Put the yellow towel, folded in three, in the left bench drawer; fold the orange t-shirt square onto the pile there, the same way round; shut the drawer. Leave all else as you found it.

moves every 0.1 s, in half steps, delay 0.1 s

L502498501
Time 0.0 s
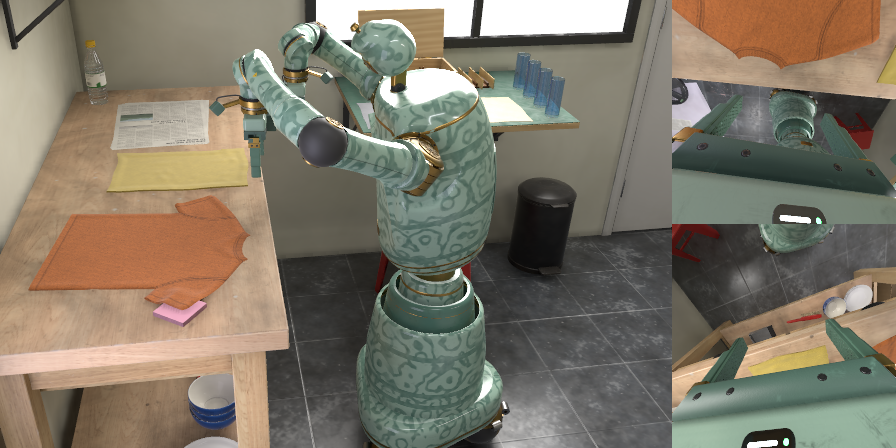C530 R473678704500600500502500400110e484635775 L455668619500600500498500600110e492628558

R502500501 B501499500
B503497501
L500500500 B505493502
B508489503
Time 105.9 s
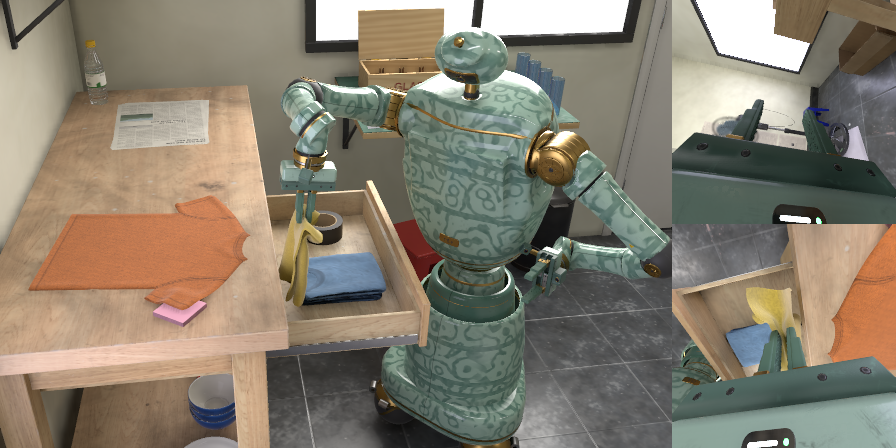C530 R480683579490600498402490484010e480639651 L614738599435500424500600500056e683707585

R496534501500502494500
R496534501501502492500
R498536499501500492500
R500538500501500492500
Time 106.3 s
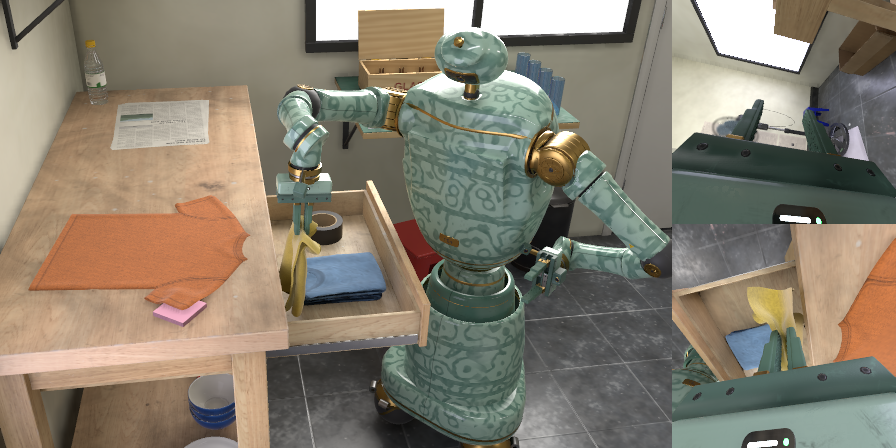C530 R479690579495600499401495485010e478643651 L614738599435500424500600500056e683707585

R499538502500500494500
R499534502
R500532500501500496500
R504534501
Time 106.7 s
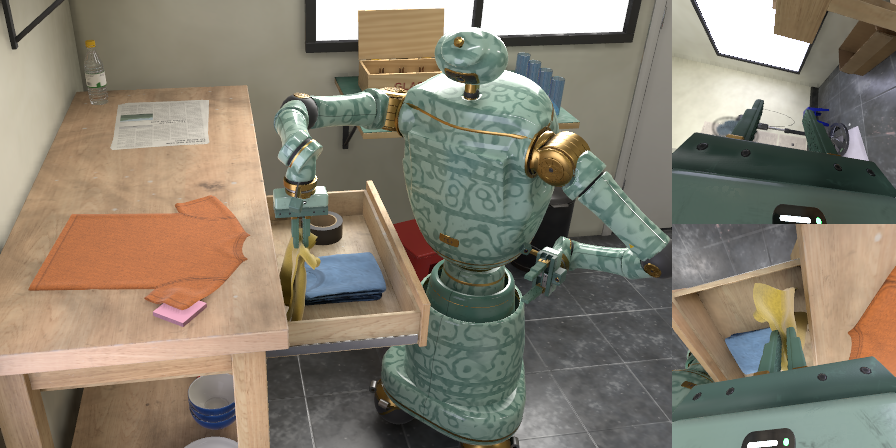C530 R479698579499600499401499484010e477649651 L614738599435500424500600500056e683707585

R510534501
R518534504e493532502
R523536506e493532502
R528536505
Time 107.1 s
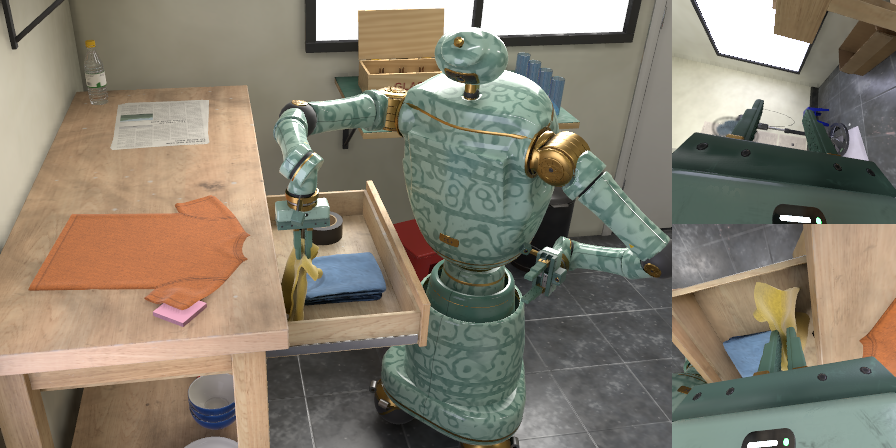C530 R481706579500600500401500484010e476654651 L614738599435500424500600500056e683707585

R530532506
R530530506
R526524505
R520518503
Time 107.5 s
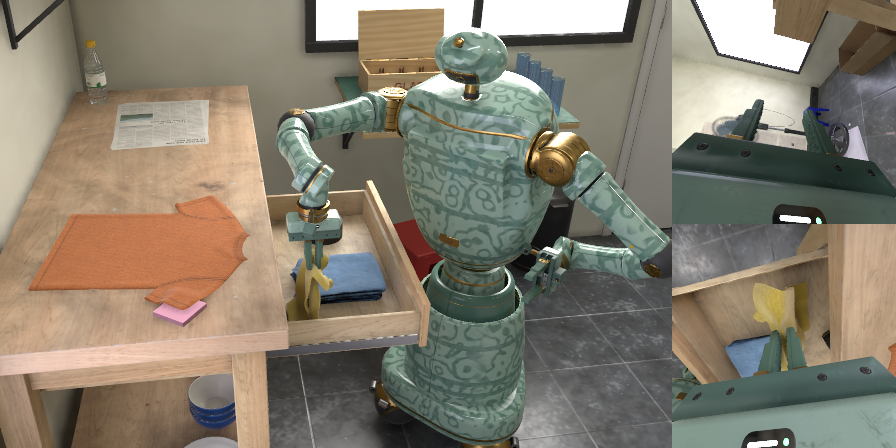C530 R487713580500600500401500484010e475658651 L614738599435500424500600500056e683707584

R514510503
hold
R502502501
hold
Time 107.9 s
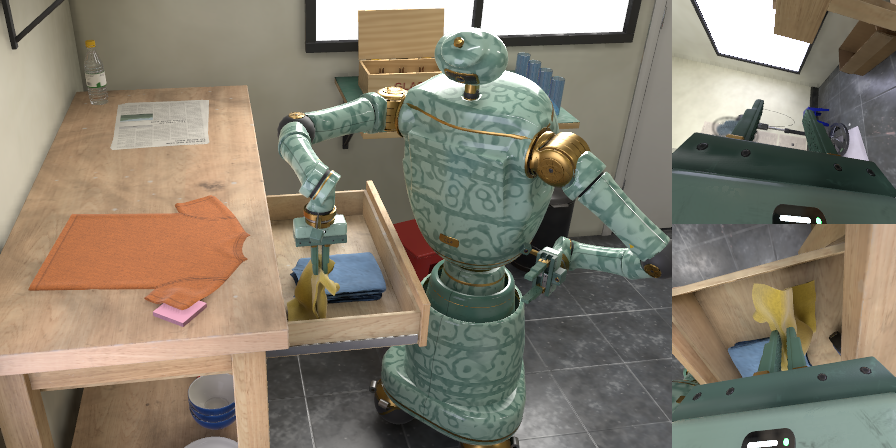C530 R490716581500600500401500484010e475660651 L614738599435500424500600500056e683707584

hold
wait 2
R500496500
R499492496
R499488491
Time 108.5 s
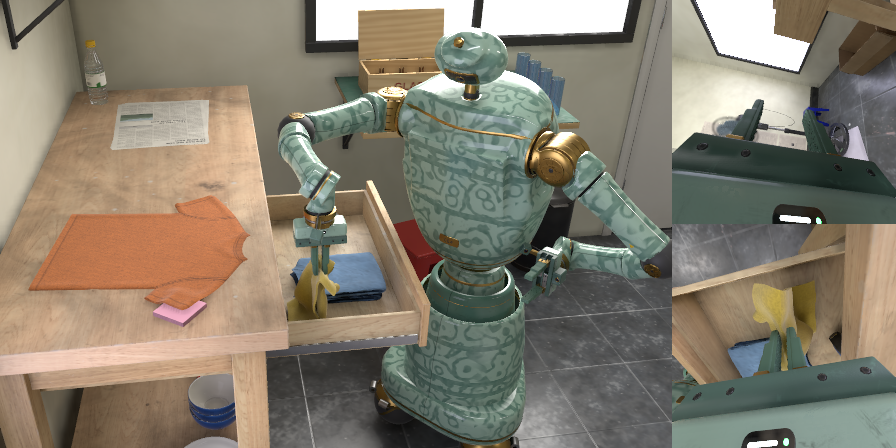C530 R490716580500600500401500484010e475660651 L614738599435500424500600500056e683707584

R498486487
R497484484
R495484484
R495484484
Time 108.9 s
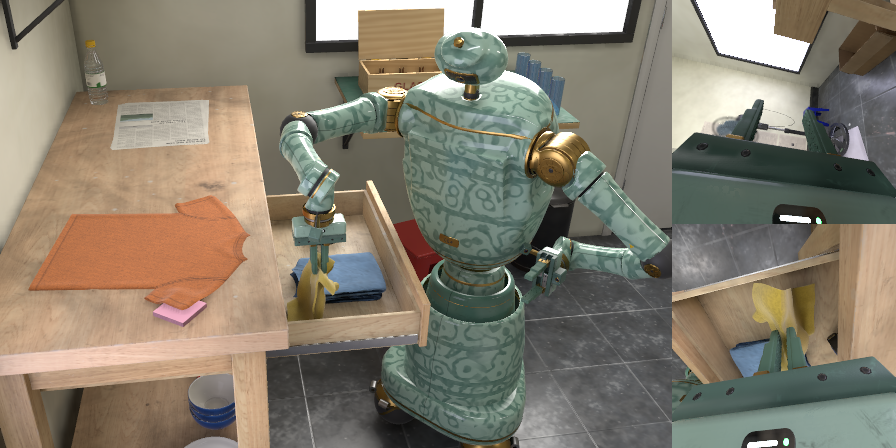C530 R489713578500600500401500484010e477659649 L614738599435500424500600500056e683707585

R497486484
R498488489
R498492493
R501498498
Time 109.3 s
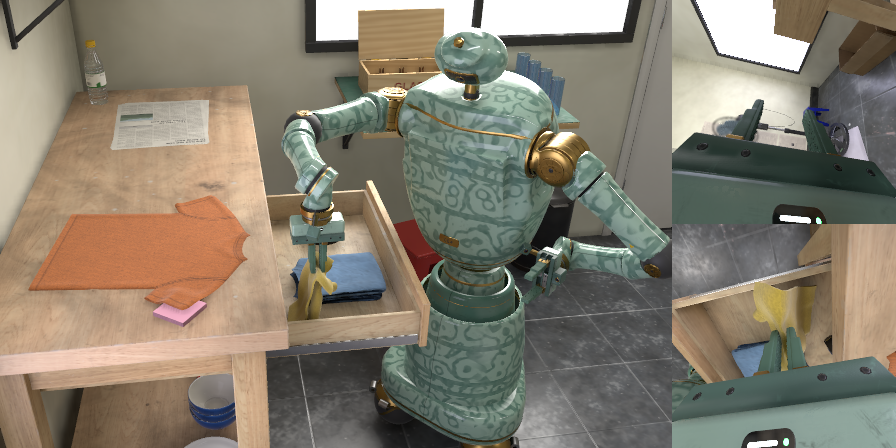C530 R488711575500600500401500484010e480657646 L614738599435500424500600500056e683707585

R506506502
R513514505
R516520508
R520524509
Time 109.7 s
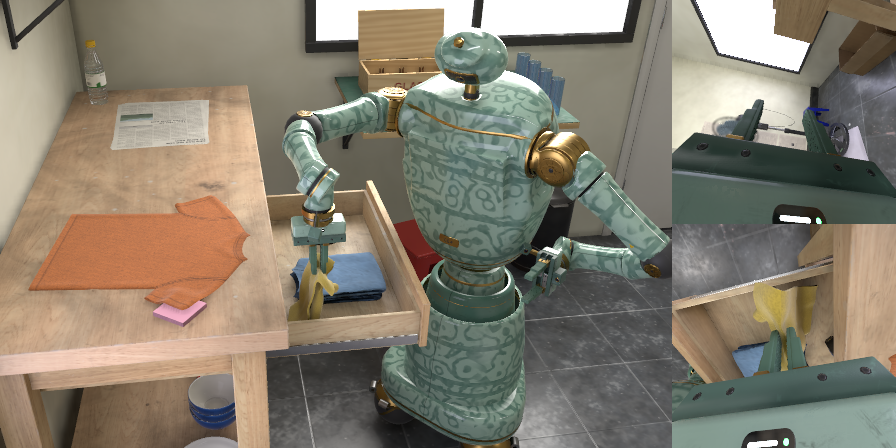C530 R489712574500600500401500484010e480658646 L614738599435500424500600500056e683707585

R522528510
R524528510
R524528510
R524526510
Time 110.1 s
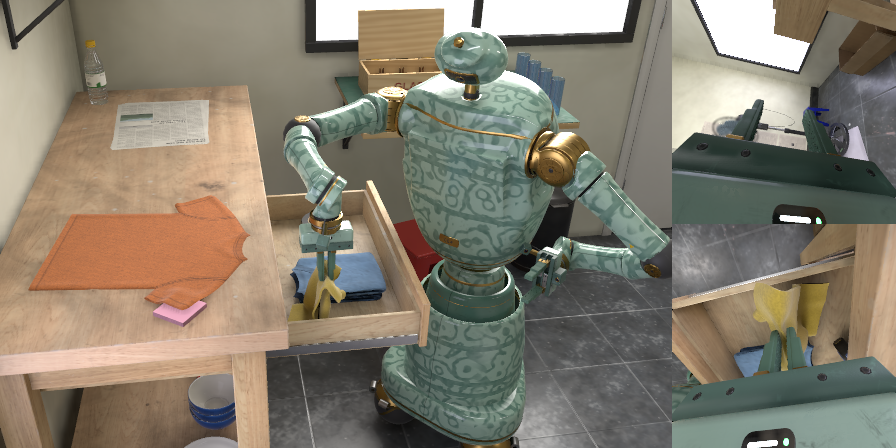C530 R494718576500600500401500484010e479661647 L614738599435500424500600500056e683707584

R524524510
R526524511
R528526512
R530526512
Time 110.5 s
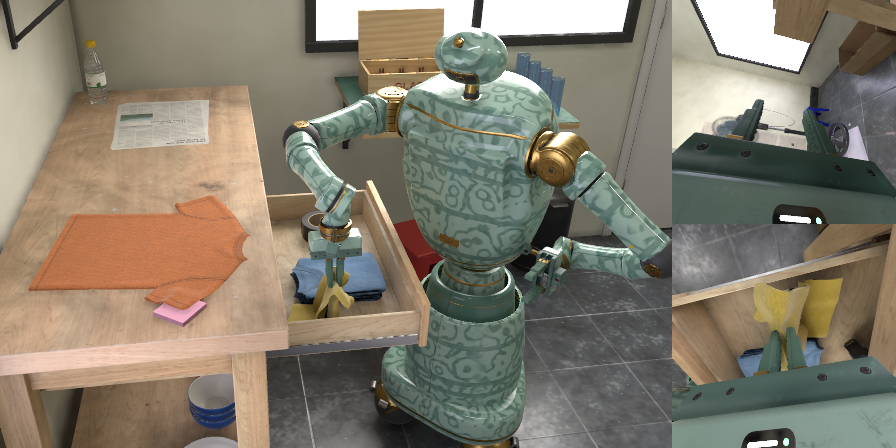C530 R499723578500600500401500484010e478665647 L614738599435500424500600500056e683707584

R530526512
R530526512
R530526512
R528526512
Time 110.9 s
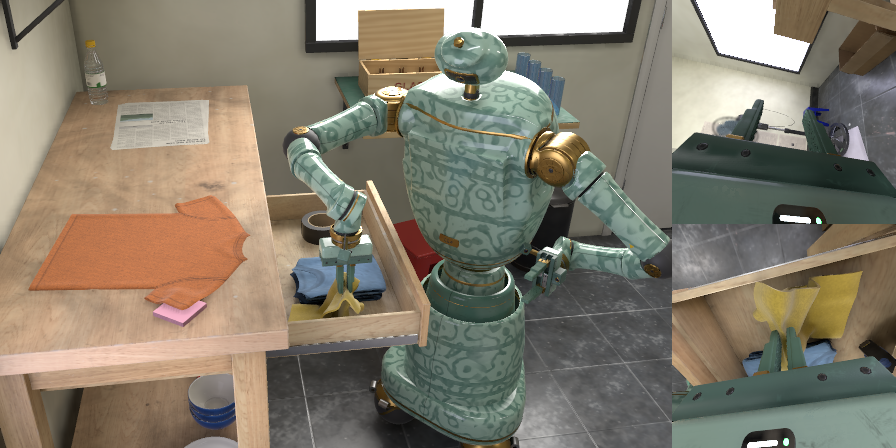C530 R505729581500600500401500484010e478668648 L614738599435500424500600500056e683707584

R528524510
R528522510
R527520507
R527520507
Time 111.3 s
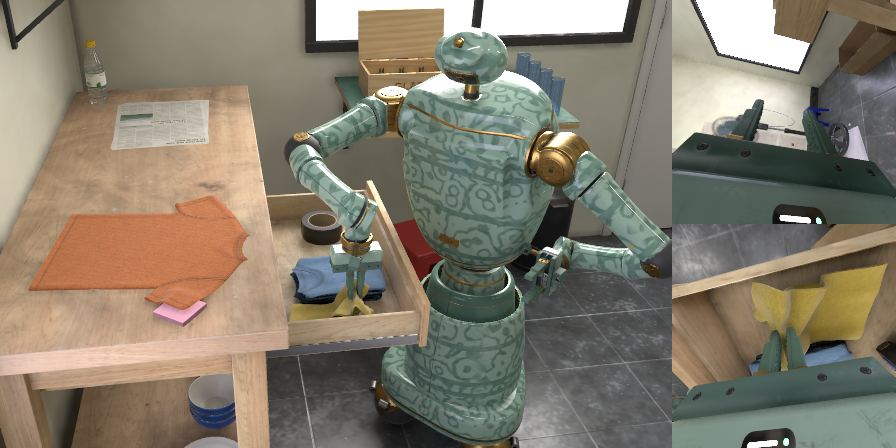C530 R510734583500600500401500484010e479672647 L614738599435500424500600500056e683707584

R527520507
R527518507
R527518507
R525518507
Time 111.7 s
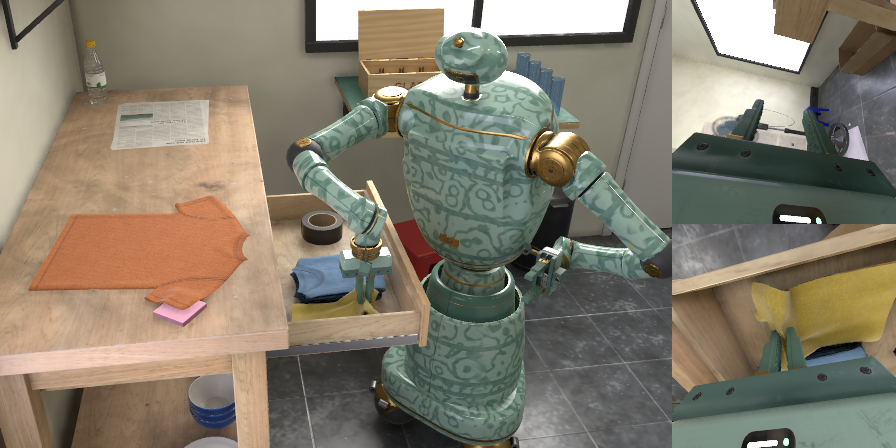C530 R516738584500600500401500484010e481675646 L614738599435500424500600500056e683707584

R523518506
R520516505
R518514504
R515514505
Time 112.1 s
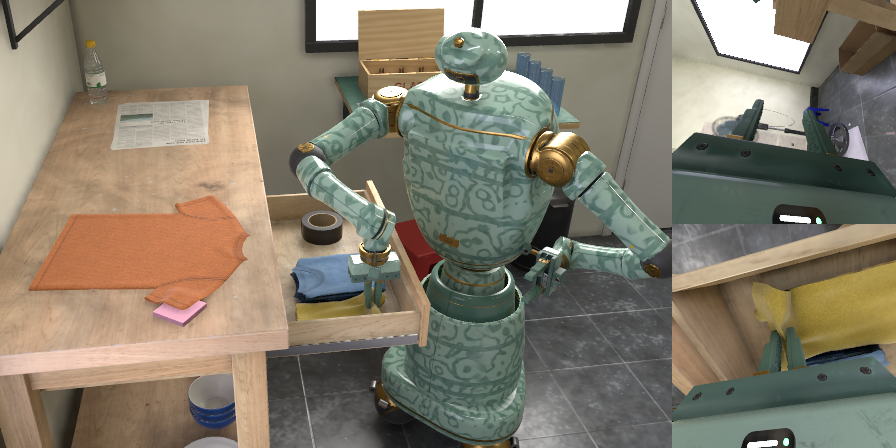C530 R521742585500600500401500484010e482678645 L614738599435500424500600500056e683707584

R513514505e506518500
R510514501
R510514501
R508510501
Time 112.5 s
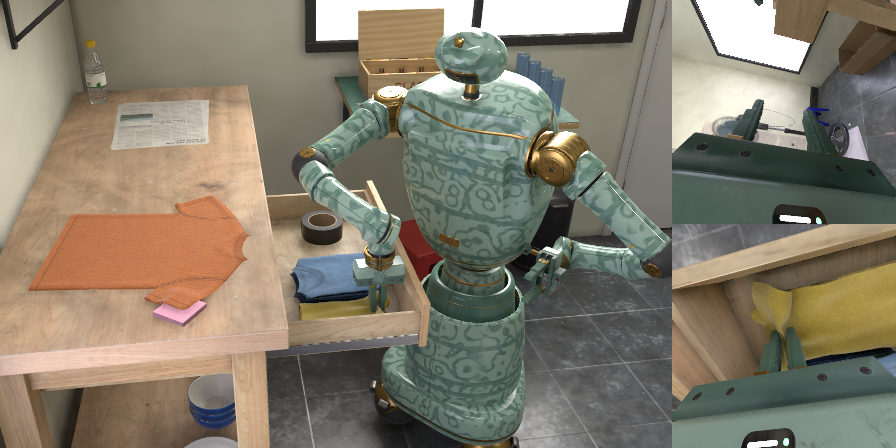C530 R523745586500600500401500484010e484681645 L614738599435500424500600500056e683707585

R506506502
hold
hold
hold
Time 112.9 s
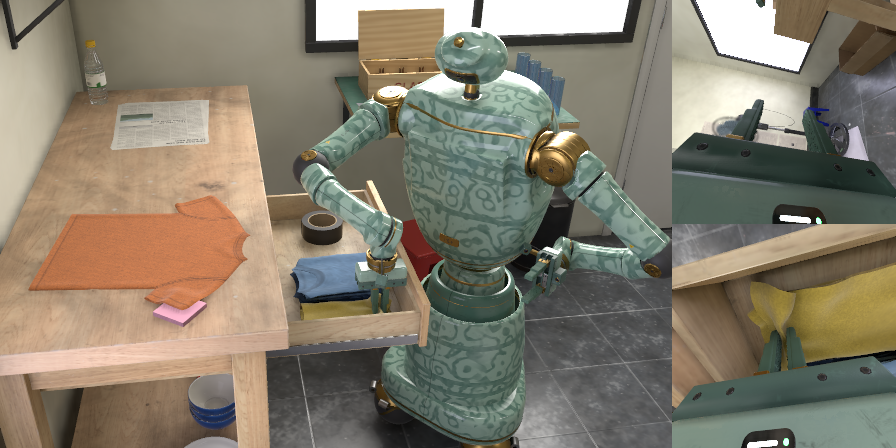C530 R525747586500600500401500484010e484682645 L614738599435500424500600500056e683707585

R503502499
R503504499
R501506496
R501506496
R501506496
